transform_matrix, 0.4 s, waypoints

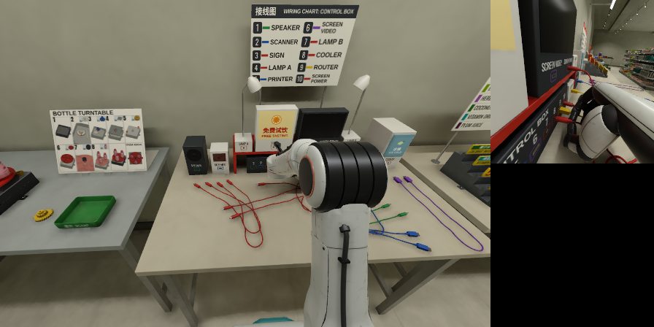R 725 -186 27, 53 -23 -82, -3 -97 25, 0, tips 25 55 154, 28 74 156, 9 61 99, -14 57 89, -30 56 80. Base. Head -3 37. Camera 29 152 622, 80 -4 -60, -5 -100 0
matrix: 0.849 -0.034 0.527 0.725 0.103 -0.968 -0.228 -0.186 0.518 0.248 -0.819 0.027; gripper: 0.000; thumb: 0.025 0.055 0.154; index: 0.028 0.074 0.156; middle: 0.009 0.061 0.099; ring: -0.014 0.057 0.089; little: -0.030 0.056 0.080
base: 0.000 0.000 0.000
head: -0.051 0.644

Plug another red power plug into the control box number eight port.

matrix: 0.849 -0.033 0.527 0.729 0.104 -0.968 -0.228 -0.186 0.518 0.248 -0.819 0.028; thumb: 0.027 0.073 0.145; index: 0.030 0.056 0.146; middle: 0.009 0.061 0.092; ring: -0.014 0.058 0.082; little: -0.030 0.057 0.074
